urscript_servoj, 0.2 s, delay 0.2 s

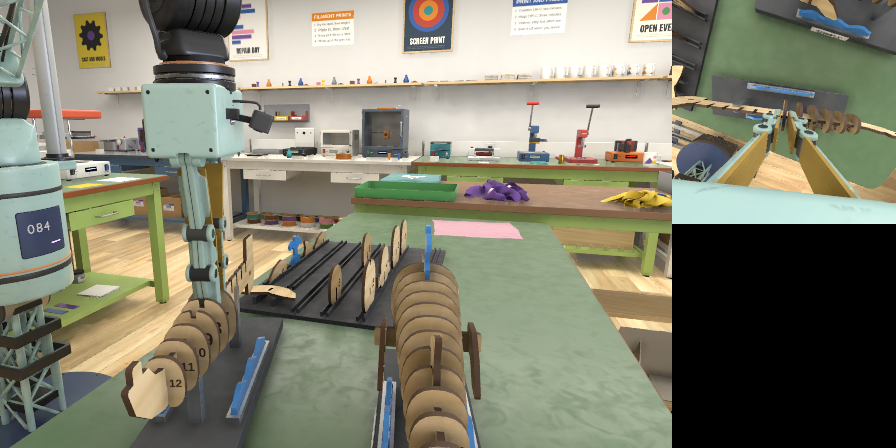R joints 24 55 76 0 49 -40, 885 -388 164, 0 0 -100, 27 -96 0, 13. Torso joints 150. Camera 1202 -857 363, -29 93 -22, 95 30 0
servoj([0.4260, 0.9544, 1.3336, 0.0021, 0.8571, -0.6961])
rq_move(236)
set_torso([0.150])

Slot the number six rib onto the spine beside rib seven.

servoj([0.4225, 0.9285, 1.3313, 0.0021, 0.8846, -0.6926])
